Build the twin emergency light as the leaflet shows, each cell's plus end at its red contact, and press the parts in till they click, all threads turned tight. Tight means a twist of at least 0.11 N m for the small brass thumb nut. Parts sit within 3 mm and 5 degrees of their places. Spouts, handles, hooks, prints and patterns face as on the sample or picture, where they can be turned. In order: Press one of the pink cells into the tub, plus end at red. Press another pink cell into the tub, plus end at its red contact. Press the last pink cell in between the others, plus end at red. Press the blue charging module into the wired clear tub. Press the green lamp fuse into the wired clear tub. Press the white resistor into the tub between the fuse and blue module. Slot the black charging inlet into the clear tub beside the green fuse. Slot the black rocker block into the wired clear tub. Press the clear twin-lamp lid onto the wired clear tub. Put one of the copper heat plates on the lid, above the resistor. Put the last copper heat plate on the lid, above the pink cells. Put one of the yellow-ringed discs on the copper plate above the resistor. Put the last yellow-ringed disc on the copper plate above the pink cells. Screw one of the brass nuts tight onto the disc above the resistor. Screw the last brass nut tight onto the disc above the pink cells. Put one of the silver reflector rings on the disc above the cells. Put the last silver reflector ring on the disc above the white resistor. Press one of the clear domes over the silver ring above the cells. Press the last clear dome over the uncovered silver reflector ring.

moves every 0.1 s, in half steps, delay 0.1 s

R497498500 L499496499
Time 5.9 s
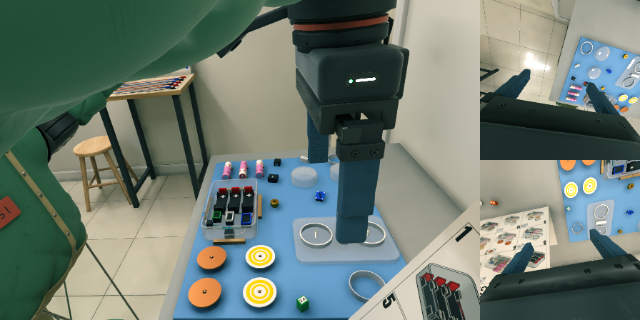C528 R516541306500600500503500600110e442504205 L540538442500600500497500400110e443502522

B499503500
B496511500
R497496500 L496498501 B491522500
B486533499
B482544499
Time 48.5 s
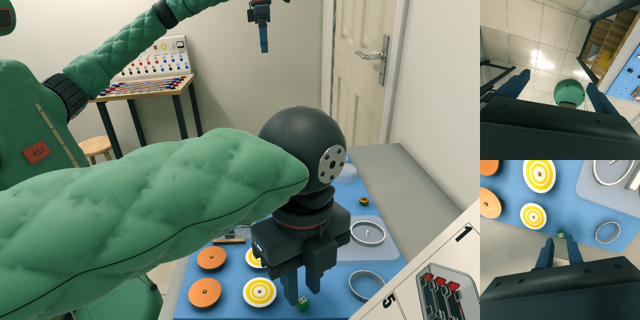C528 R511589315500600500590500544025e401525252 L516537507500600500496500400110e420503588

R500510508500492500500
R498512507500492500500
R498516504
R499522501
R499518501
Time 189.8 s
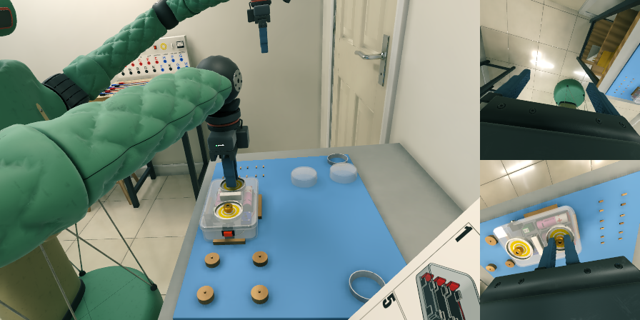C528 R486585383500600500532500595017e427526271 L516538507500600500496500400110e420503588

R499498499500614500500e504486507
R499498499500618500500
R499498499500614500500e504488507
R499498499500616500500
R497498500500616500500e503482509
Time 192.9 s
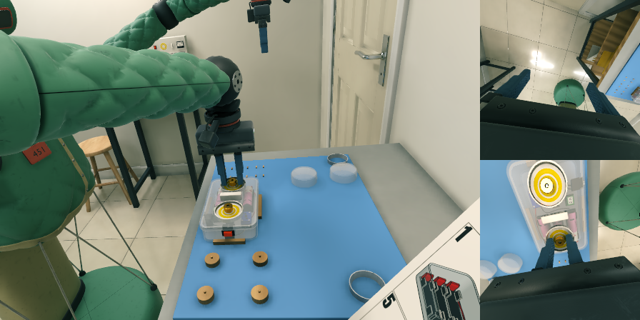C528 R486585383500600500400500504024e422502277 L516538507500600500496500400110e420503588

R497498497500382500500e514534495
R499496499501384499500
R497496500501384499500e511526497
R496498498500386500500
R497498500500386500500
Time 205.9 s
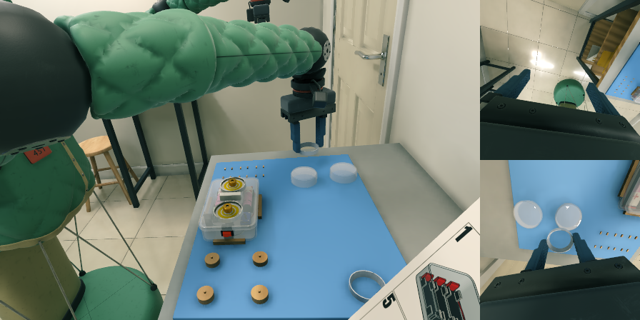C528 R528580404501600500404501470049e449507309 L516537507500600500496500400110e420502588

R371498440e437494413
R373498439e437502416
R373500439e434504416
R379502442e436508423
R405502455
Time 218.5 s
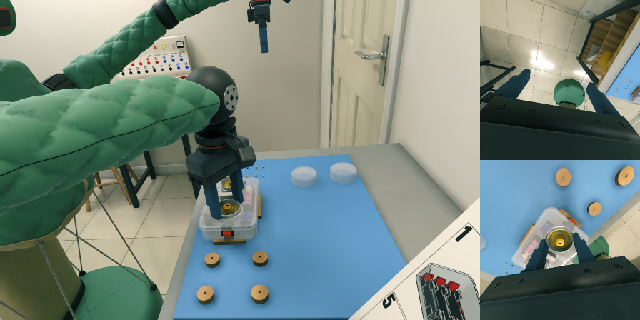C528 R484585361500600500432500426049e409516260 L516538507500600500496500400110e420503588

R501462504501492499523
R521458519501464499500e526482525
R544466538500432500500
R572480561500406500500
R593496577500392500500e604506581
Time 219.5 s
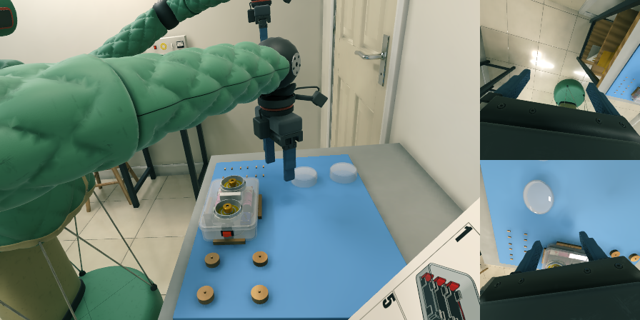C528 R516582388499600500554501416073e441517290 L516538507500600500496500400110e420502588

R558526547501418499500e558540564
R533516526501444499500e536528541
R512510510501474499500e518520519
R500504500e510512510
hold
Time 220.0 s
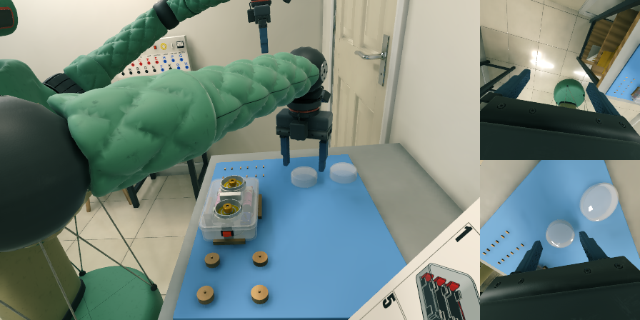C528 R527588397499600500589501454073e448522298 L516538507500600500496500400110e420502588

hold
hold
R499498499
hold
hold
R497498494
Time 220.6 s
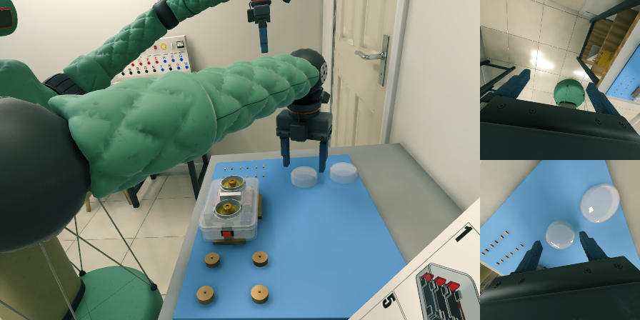C528 R527589397499600500589501454073e448522298 L516538507500600500496500400110e420502588

hold
hold
hold
R499508499
R499520499
R497528497
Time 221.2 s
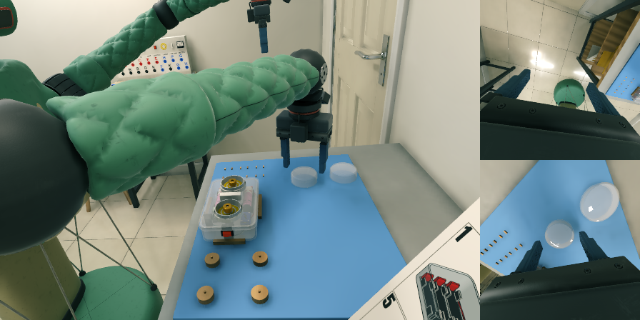C528 R527590397499600500589501454073e448523298 L516538507500600500496500400110e420502588

R497522497
R499512499
R499504499500500497460
R499500499500500497460
R497498497500500500460
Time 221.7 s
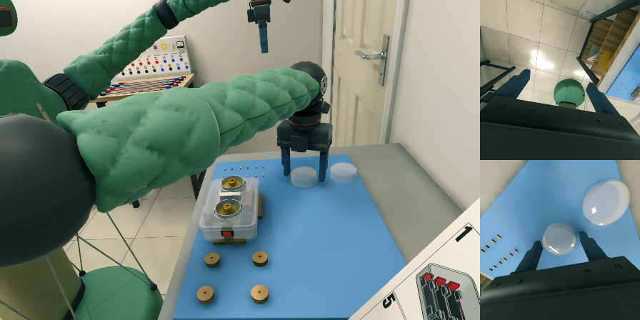C528 R527595397500600500589500454073e449525297 L516538507500600500496500400110e420502588

R499496499500500500460
R499498499500500500490
R499498499500500500490
R497498497500500500490
hold
hold
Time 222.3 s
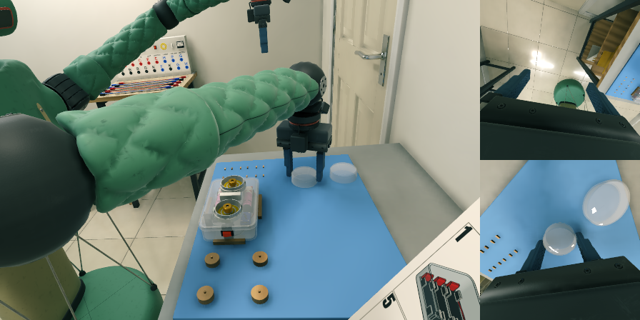C528 R527595397500600500589500454060e449525297 L516538507500600500496500400110e420502588

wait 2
R492480497
R479458492
R451430483
R417418474e460466458
R391430463e445472439
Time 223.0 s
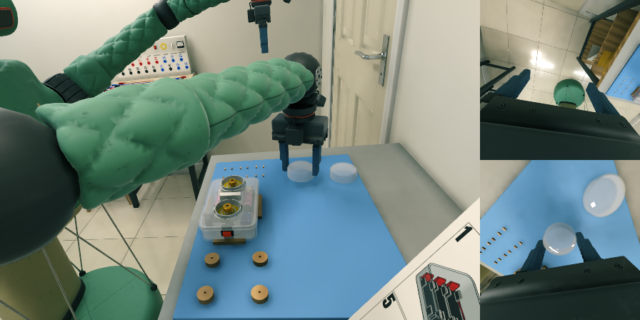C528 R523588395500600500589500454060e446522294 L516538507500600500496500400110e420502588

R377456457e440484433
R375484456e441498435
R382498460
R407508469
R436510478
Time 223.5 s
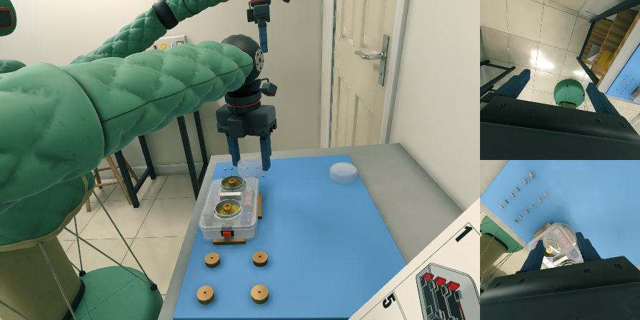C528 R492578384501600500589499454060e427517274 L516538507500600500496500400110e420503588

R468506489
hold
hold
hold
hold
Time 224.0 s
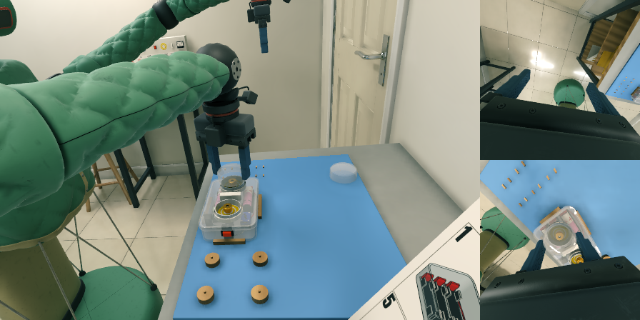C528 R486580382500600500589500454060e425518272 L516538507500600500496500400110e420503588

hold
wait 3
R496506498
R496514498
R497518497
R499514499
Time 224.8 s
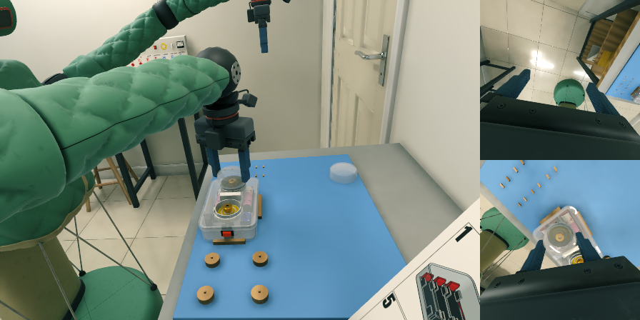C528 R486582382500600500589500454060e425520272 L516538507500600500496500400110e420503588

R499512499
R497510500
R497510500
R499510499e508504506
R499516499
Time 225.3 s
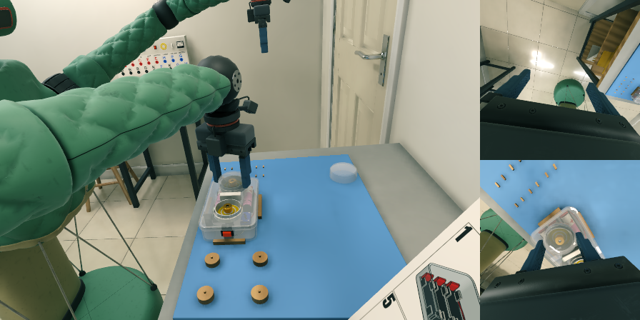C528 R486585382500600500589500454060e426521272 L516538507500600500496500400110e420503588

R499522499
hold
hold
R499508499
R499500499501500501510
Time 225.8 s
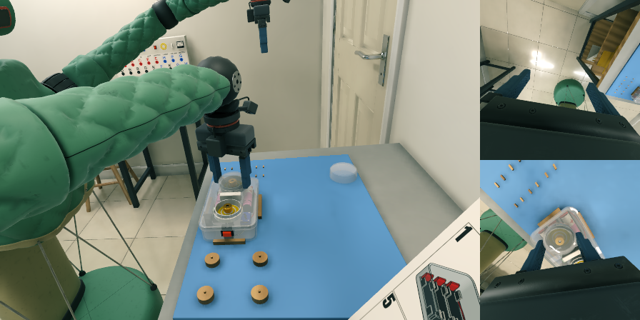C528 R486585382500600500589500454060e426520272 L516538507500600500496500400110e420502588

R497498497501500501509
hold
hold
R497492500
R497476500
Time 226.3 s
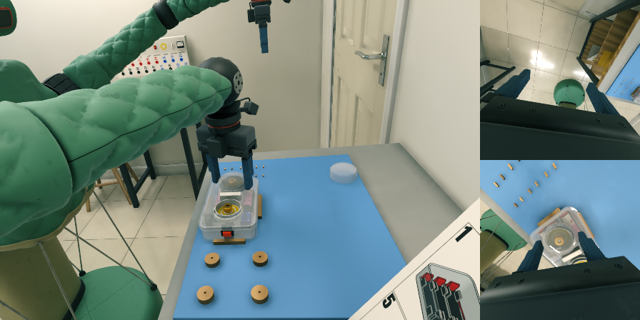C528 R486585382500600500589501454069e425521271 L516538507500600500496500400110e420502588

R497464500500500500504
R497466500
R500478500
R518488502500498500500
R542494507500494500500e529498528
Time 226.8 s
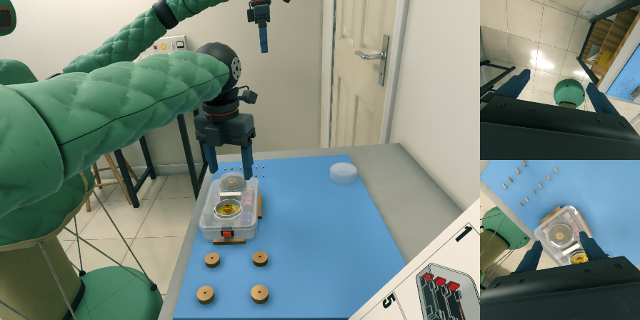C528 R487579383500600500589501454073e426518272 L516538507500600500496500400110e420502588

R577500518500490500500e550498549
R610502526499486499500
R628508528499486499500
R635514529501486499500
R632520529501486499500e574524584
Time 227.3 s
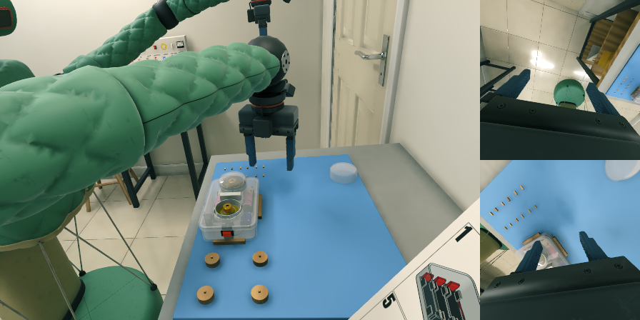C528 R514581389499600500593501464073e439520287 L516538507500600500496500400110e420503588

R636524531500484497500e577524595
R631524528500486497500e572528597
R627524526500486497500e568534598
R597516518500488497500
R562510513500490497500
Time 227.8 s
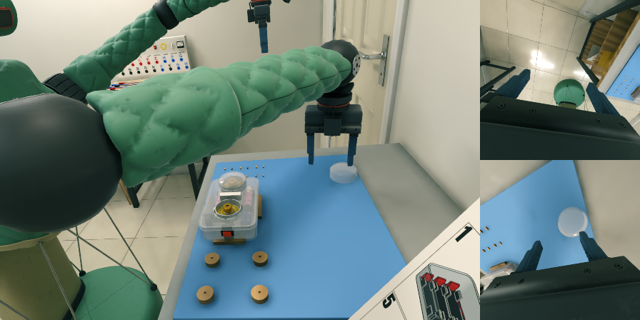C528 R546587396499600500597501476073e455525308 L516538507500600500496500400110e420503588

R530506505
R508506500
hold
hold
hold
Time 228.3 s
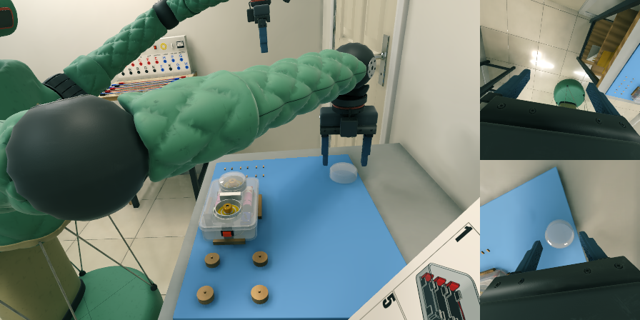C528 R550589397500600500598500478073e457526311 L516538507500600500496500400110e420502588

hold
R497510500
R497520500
R497526500
R497520500
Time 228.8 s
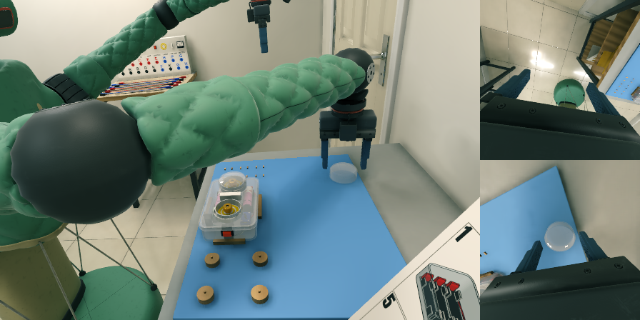C528 R550592397500600500598500478073e457528311 L516538507500600500496500400110e420502588

R497514500
R499506499500500500460
R499500499500500500460
R499500499500500500460
R499498499500500500460
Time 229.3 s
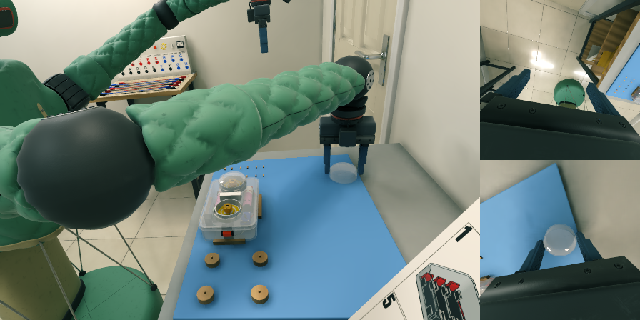C528 R550595398500600500598500478060e457529311 L516538507500600500496500400110e420502588

R499498499500500500490
R499498499500500500490
R497498497500500500490
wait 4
R490482495
R479462490
R448430472
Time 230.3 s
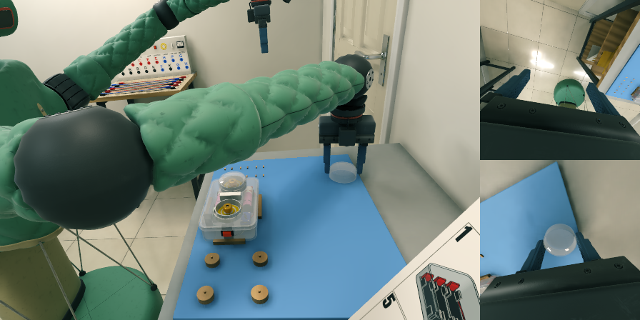C528 R549592397500600500598500478060e456527309 L516538507500600500496500400110e420502588

R415412454e455458438
R387412436
R372434429
R368466427
R368486427e422504406
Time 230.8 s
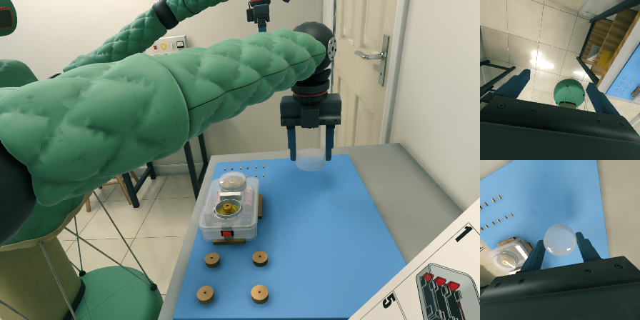C528 R522575382501600500598499478060e438519286 L515537507500600500496500400110e420502588

R369496429e418506410
R368498427
R373496430
R381498436
R416500455e442512453
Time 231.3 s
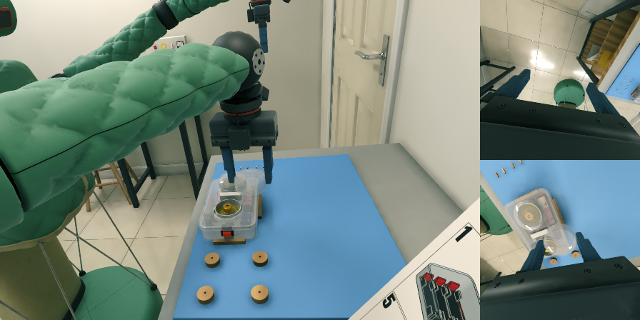C528 R490575364501600500598499478060e415522262 L516537507500600500496500400110e420503588

R451504475e470506477
R479516490
R492528497
R497522500
hold
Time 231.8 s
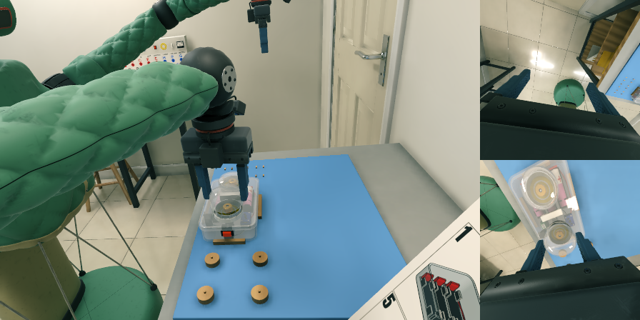C528 R484580361499600500598501478060e410524258 L516538507500600500496500400110e420503588

hold
hold
hold
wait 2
R499498501
hold
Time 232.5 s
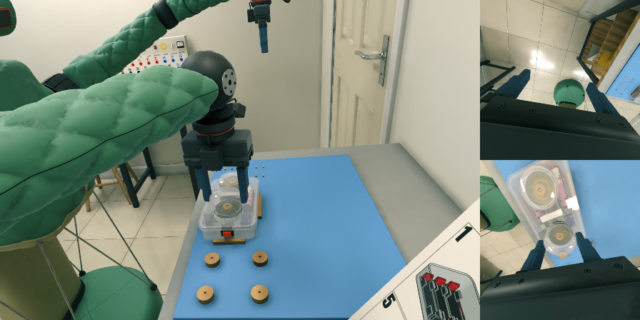C528 R484580361500600500598500478060e410524258 L516538507500600500496500400110e420503588

R499496501
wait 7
R499508501
R499516501
R499518501
R497514500
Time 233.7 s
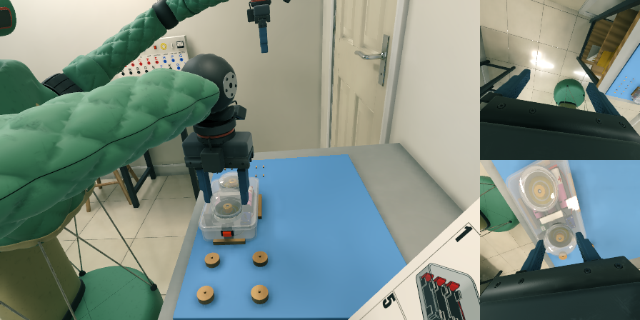C528 R484582361500600500598500478060e411525259 L516538507500600500496500400110e420503588

R497512500
R497510500
R497512500
R497510500
R497516500
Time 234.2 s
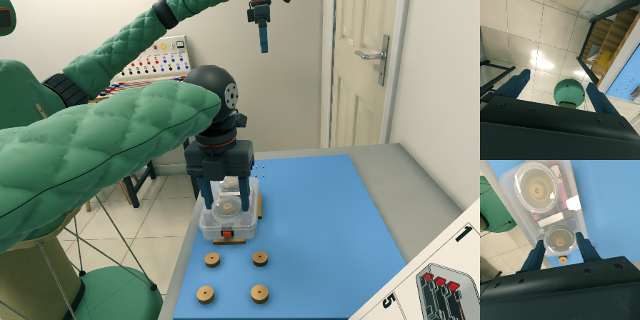C528 R484585361500600500598500478060e411526258 L516537507500600500496500400110e420503588

R499522499
hold
hold
hold
hold
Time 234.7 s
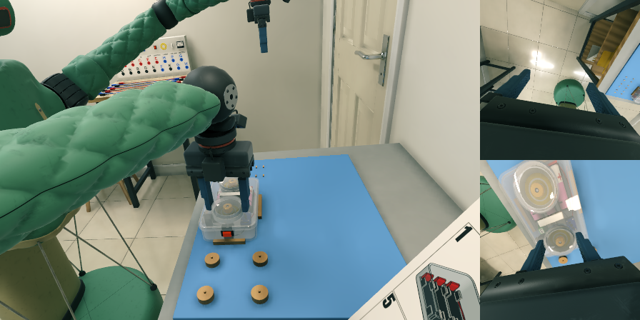C528 R484585361500600500598500478060e411527258 L516538507500600500496500400110e420503588

R499510501
R499500501500500500510
R499498501500500500509
hold
hold
